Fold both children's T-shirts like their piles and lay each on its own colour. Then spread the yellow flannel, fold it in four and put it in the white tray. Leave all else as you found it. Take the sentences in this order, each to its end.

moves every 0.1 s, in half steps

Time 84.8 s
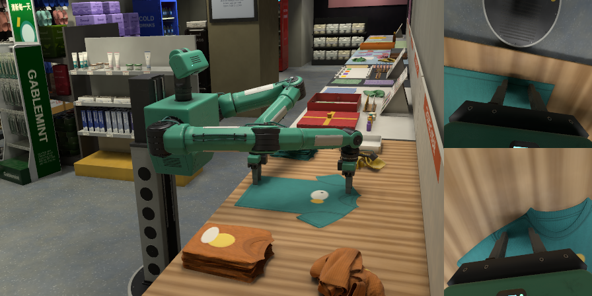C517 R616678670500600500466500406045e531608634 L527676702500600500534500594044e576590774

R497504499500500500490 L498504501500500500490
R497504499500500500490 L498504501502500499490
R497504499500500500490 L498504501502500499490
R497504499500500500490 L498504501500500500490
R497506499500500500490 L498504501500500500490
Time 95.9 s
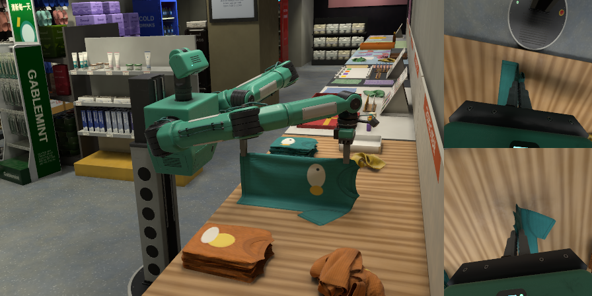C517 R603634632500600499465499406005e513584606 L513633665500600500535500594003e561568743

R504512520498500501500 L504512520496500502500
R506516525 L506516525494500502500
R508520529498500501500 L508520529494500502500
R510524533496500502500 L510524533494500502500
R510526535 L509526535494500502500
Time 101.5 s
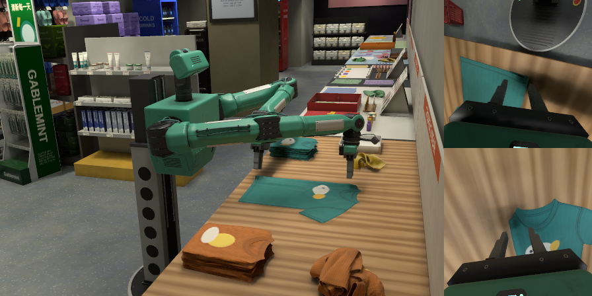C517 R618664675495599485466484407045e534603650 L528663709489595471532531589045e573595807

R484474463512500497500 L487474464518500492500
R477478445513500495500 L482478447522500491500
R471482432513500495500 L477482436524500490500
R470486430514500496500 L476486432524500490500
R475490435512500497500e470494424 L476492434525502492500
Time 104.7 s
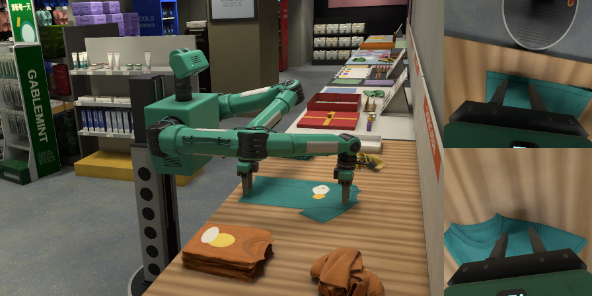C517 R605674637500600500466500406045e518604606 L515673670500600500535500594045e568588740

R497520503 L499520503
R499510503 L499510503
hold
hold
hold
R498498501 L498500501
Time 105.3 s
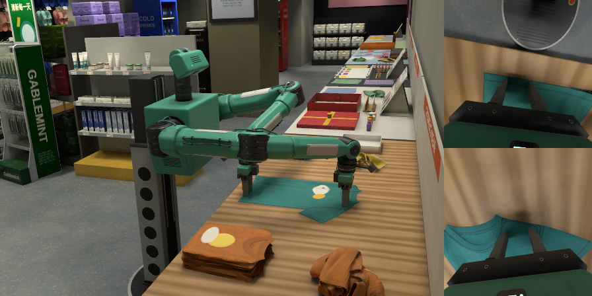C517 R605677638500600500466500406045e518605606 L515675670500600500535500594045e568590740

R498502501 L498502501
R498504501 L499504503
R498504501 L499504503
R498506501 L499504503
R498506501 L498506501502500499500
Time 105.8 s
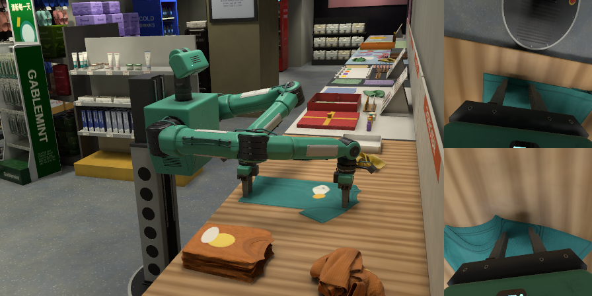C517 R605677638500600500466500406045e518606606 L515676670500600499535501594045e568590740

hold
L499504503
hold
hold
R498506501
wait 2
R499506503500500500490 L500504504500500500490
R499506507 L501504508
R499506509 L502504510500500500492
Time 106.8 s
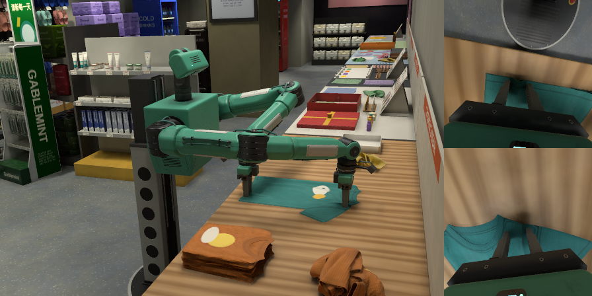C517 R605678638500600500465500406035e518606607 L515676671500600500535500594035e569590740

R501506506500500500497
R500506504
hold
hold
hold
L500504504502500499503
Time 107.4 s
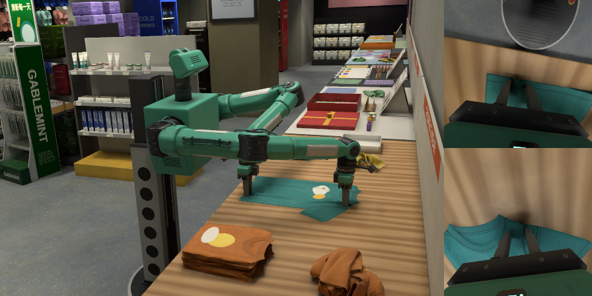C517 R605678639500600500465500406032e519606607 L516676671500600499535501594032e569590740

R499506503500500500503
hold
L501504502500500500497
R499506503498500501497
R500506504498500501490 L500504504500500500490
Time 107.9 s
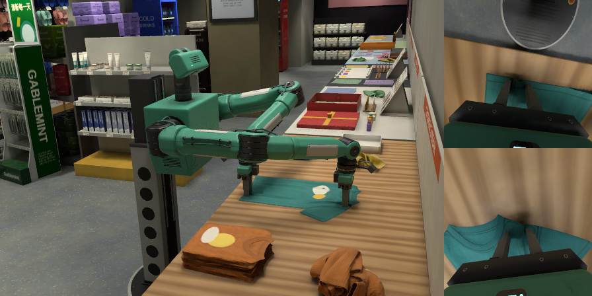C517 R605678639500600500465500406035e519606607 L516676671500600500535500594032e569590740

R499506509 L501504508
R499506509500500500497 L502504510
hold
hold
hold
hold
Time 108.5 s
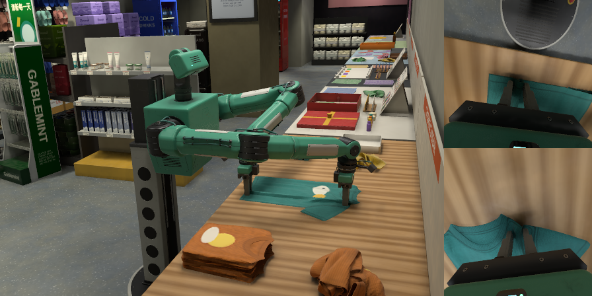C517 R605678639500600500465500406022e519606608 L516676672500600499535500594022e569590741

R499506507500498500490 L501504506502500499490
R500506511 L502504510
R502506510 L502504510
hold
hold
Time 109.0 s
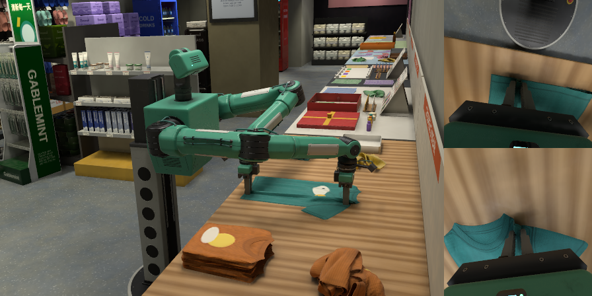C517 R606678641500600500466500406012e520606609 L516676673500600500535500594013e569590742

R498506505
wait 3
R498506505500500500494 L501504506500500500494
R499506509500500500494 L502504510500500500494
R500506511500500500494 L502504510
hold
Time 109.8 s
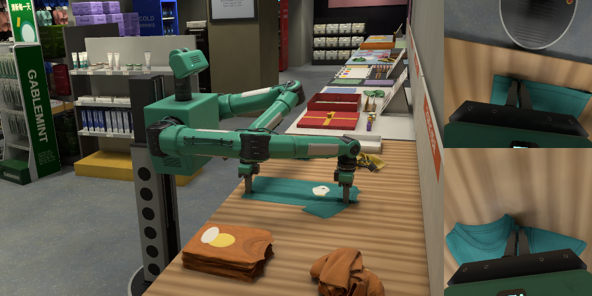C517 R606677642500600500466500406005e520606609 L517676674500600500535500594005e570590743

hold
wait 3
R501500506 L502500506
R500494511 L503494512
R503484516 L504484516
R504474520 L504474520500498500500
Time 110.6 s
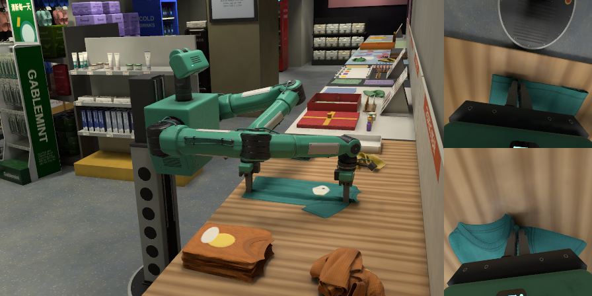C517 R607676643500600500466500406005e521605610 L518675676500600500535500594005e570589745

R506464525501502502500 L505466526
R508460529 L506462530
R511458530 L509460531
R510458533 L510460533
R510458533 L508460534
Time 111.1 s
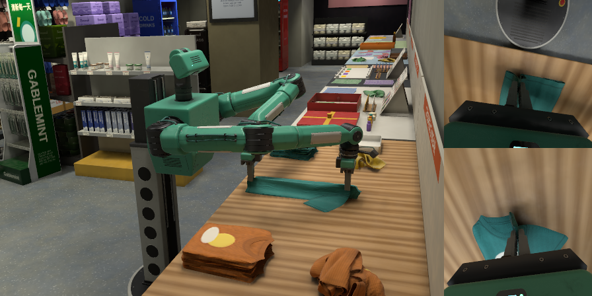C517 R610666651499600500465500406005e524601616 L520665684500600500534500594005e572583755

R510460533 L510460533
R511460532 L510460535
R510460535 L510460535e499476548
R510460535 L510462535
R510460535 L510462533
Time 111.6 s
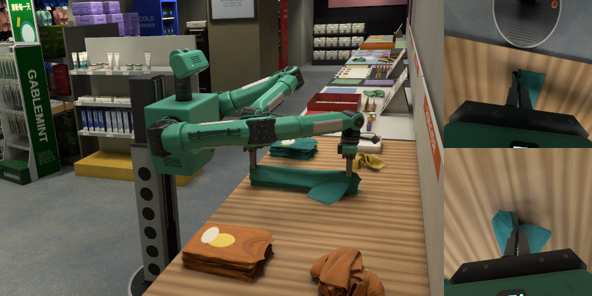C517 R613656660499600500465500406005e527597625 L523654693500600500534500594005e572576768

R510460535 L510460535
R510462535 L510462535
R510462535 L509462535
R511460537 L509462537
R509462535 L511464537
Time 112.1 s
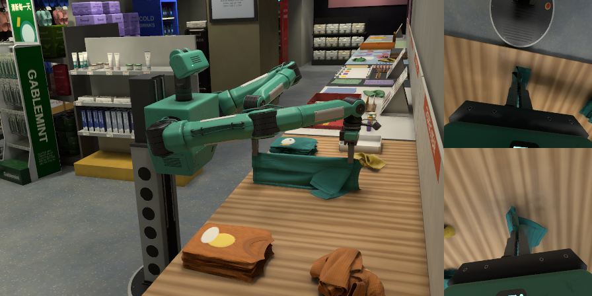C517 R617645669499600500465500406005e530593636 L526644702500600500534500594005e571573782

R509466535 L510466535
R508472529 L507472527
R506476524 L506476524e493492534
R504482516 L504482516
R502486510 L502488510
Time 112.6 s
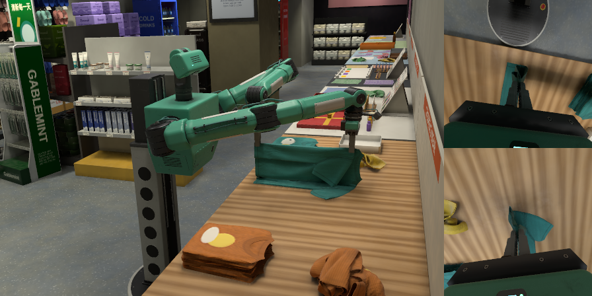C517 R620638677499600500465500406005e532591647 L529637710500600500534500594005e569570792

L500494504
L498496501
R495498498
R496498500
hold
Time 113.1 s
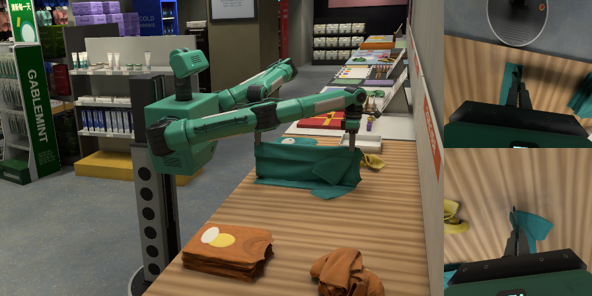C517 R620638677499600500465500406005e532591649 L529636711500600500534500594005e568570793

hold
R494500496
L497500497
hold
L497498497
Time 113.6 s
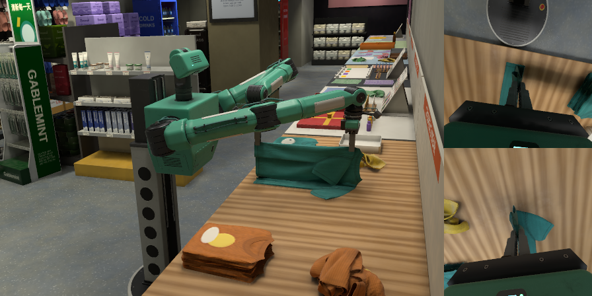C517 R620638677499600500465500406005e532591648 L529636710500600500534500594005e569570793

hold
hold
hold
hold
hold
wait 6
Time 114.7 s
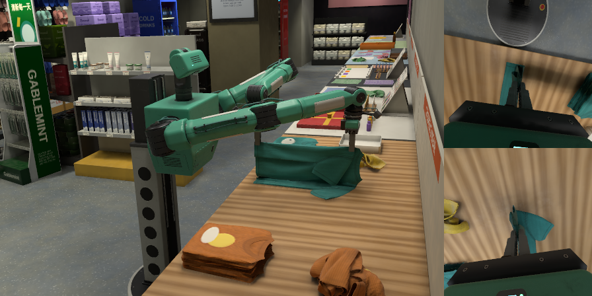C517 R620638677499600500465500406005e532591648 L529636710500600500534500594005e569570793

R493500494 L496502495
R492502491501500497500 L494504492503500501500
R491506484503500497500 L492506486504500500500
R492508482504500498500 L490508481504500498500
R489510479504500498500 L489512479504500498500
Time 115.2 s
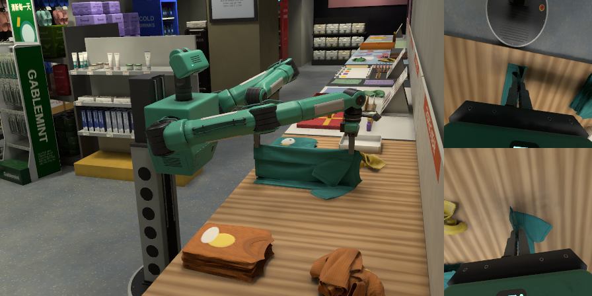C517 R619640674500600502465502406005e531591642 L528638707501600502534498594005e569570788

R487514475506500498500 L490514476504500498500
R486518471506500498500 L488518472506500498500
R485520469506500498500 L487520469506502498500
R488522471507500495500 L486524471506502498500e499500446
R488524472507500497500 L486526473507500497500
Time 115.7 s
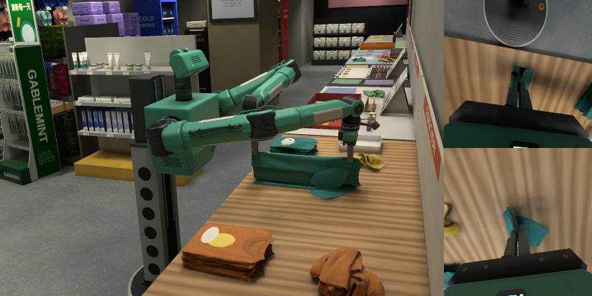C517 R616645667503600507465507406005e527593629 L526644700502600507535493594005e570570775

R489526474507500497500 L487526475507500497500
R489528474509500496500 L489528474507500497500
R490528476509500496500 L490530476507500497500
R488530477508500499500 L489532479507500497500
R489530479507500497500 L489530479507500497500
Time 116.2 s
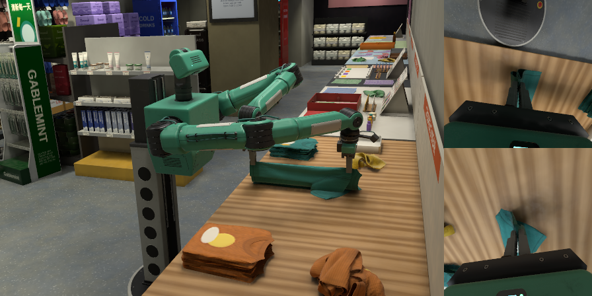C517 R613654660506599515466516407005e524598617 L523653693505599515534484593005e569572760

R491530478507500497500 L489530479507500497500
R490530476507498497500e489518474 L490530476507500497500
R490528476507498497500 L489528474507500497500
R487526475507500497500 L489528474507500497500
R487526475507500497500 L489528474507500497500
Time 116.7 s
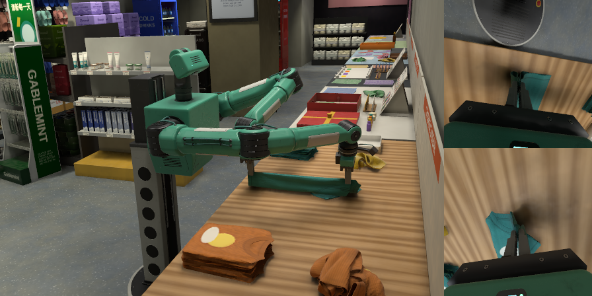C517 R611662654508597521467523408005e519603608 L521660687508597522534477591005e567576746

R489526474507500497500 L487526475506500498500e487514453
R489524474507500497500 L487526475506500498500e485512454
R489524474507500497500 L489526474506500498500
R488524472508500499500 L489524474506500498500
R490522476506500499500 L490522476506500498500
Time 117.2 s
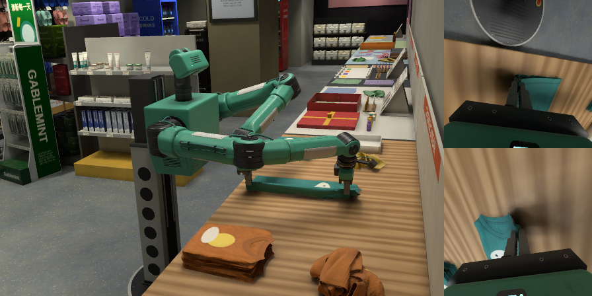C517 R608670645511595529467531411005e514609601 L517668679510595529533470589005e562580733

R491520478506500498500 L489520479506500498500
R491516484 L490516482506500498500
R492512486504500498500 L492512486
R494508492 L494508492502500499500
R497504493502500499500 L498506494
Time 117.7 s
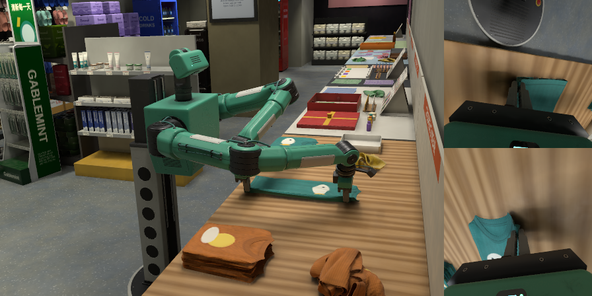C517 R606674641512594532468534412005e511613596 L516672674511594532532466588005e559584726

R498500496
L498500501
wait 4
R500496504 L500498504
R501496506
hold
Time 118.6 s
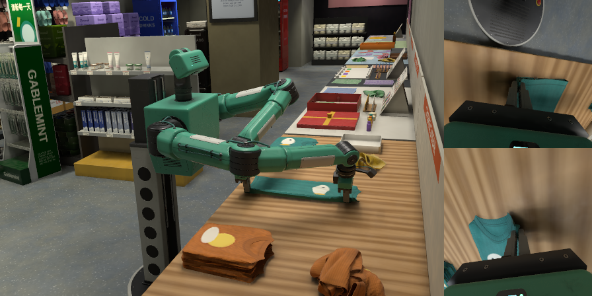C517 R606674641512594532468535412005e511613596 L516673674511594532532466588005e559584725

L499498503
hold
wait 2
R498498501500500500540 L499498503500500500540
R498498501500500500540 L499498503500500500540
R499498503500500500535 L499498503500500500537
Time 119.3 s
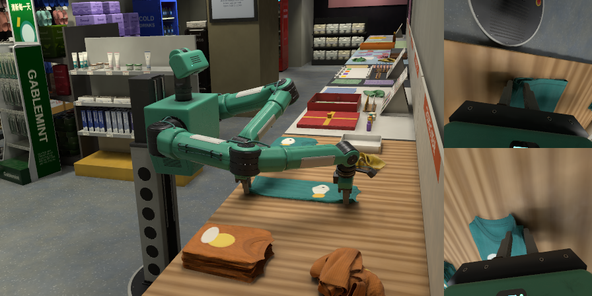C517 R606674641512594532468535412036e511613596 L516673674511594532532466588034e559584725

hold
hold
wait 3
R498496501 L498498501
R498490501 L497490499
R497480499 L497480499
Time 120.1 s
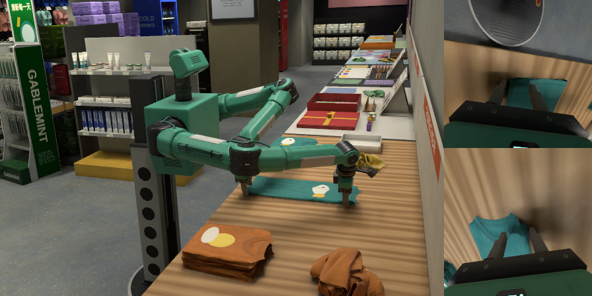C517 R606673641512594533468535412049e511613596 L516672674511594532532466588050e559584725

R497470497 L497470497
R497464497 L496462495
R497462497 L496462495
R494464496500502500500 L497466497497498499500
R494472496501510502500 L501474502494490501500
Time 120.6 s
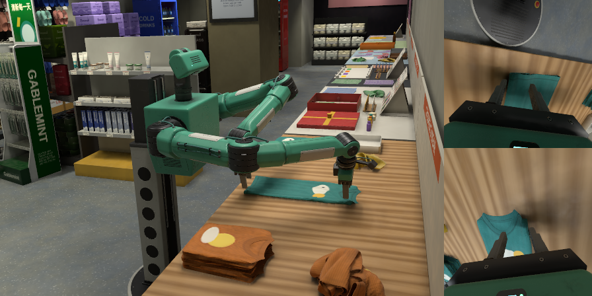C517 R606666639512594532468535412049e510609595 L515664672511594532532466588050e558579726

R493480499502518506500 L505482507491482499500
R489486500503522507500 L511486515487476501500
R485486500504524509500 L515486520486474502500e521486550
R481484502504526509500 L520486526486474502500
R478486505504526509500 L523486529486474502500
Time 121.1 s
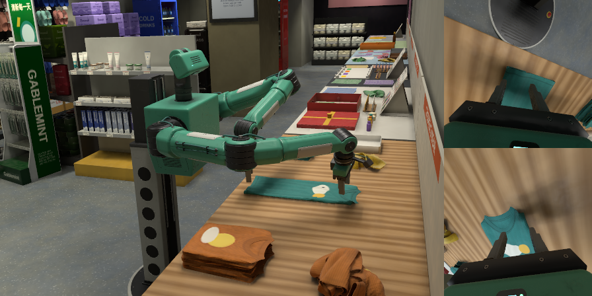C517 R603661639512594533448534422049e507606592 L518659676504597523513477597050e563576738

R476488504502526510500 L529488533486472502500
R474490505502526510500e486486488 L533490536486472502500
R471490508504526509500e483486485 L535492537486474502500
R469490509503526507500 L536492539485474500500
R467494510504526509500 L538494538485474500500
